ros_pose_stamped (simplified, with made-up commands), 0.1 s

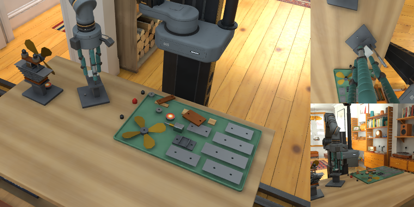R 426 -216 134, -1 1 -100, -65 -76 0, 46. Base. Camera 1233 449 899, -67 -32 -67, -45 89 3
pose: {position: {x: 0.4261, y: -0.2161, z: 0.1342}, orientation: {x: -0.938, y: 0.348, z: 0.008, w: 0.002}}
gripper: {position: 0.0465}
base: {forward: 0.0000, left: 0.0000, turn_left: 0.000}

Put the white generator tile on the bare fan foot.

pose: {position: {x: 0.4251, y: -0.2160, z: 0.1160}, orientation: {x: -0.937, y: 0.349, z: 0.006, w: 0.003}}
gripper: {position: 0.0390}
